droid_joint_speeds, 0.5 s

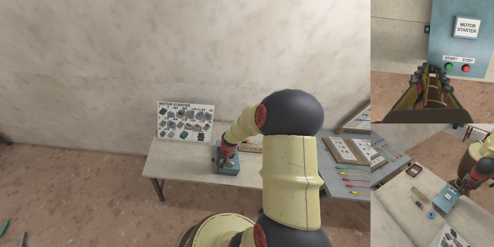R joints 8 6 39 111 0 25 -6, 450 -56 123, 0 0 -100, -3 -100 0, 15. Torso joints 258. Base. Camera 55 186 968, 66 -4 -75, -6 -100 0

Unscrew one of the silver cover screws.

[-0.03, 0.01, 0.00, -0.02, 0.00, 0.01, 2.19, 0.89, 0.000, 0.000, 0.000, 0.000]
